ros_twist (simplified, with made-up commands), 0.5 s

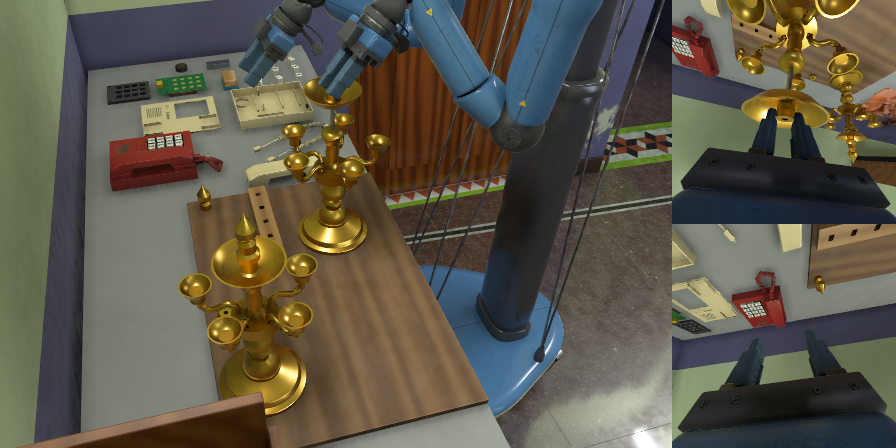R 526 -216 267, 65 0 -76, 0 100 0, 59. L 415 60 367, 65 11 -76, -17 99 0, 23. Base. Camera 689 1064 955, -20 -72 -66, -96 27 0

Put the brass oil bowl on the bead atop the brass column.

right_twist: {linear: {x: 0.000, y: 0.000, z: 0.000}, angular: {x: 0.00, y: 0.00, z: 0.00}}
right_gripper: {position: 0.059}
left_twist: {linear: {x: 0.000, y: 0.001, z: -0.025}, angular: {x: 0.00, y: 0.00, z: 0.00}}
left_gripper: {position: 0.000}
cmd_vel: {linear: {x: 0.000, y: 0.000}, angular: {z: 0.000}}
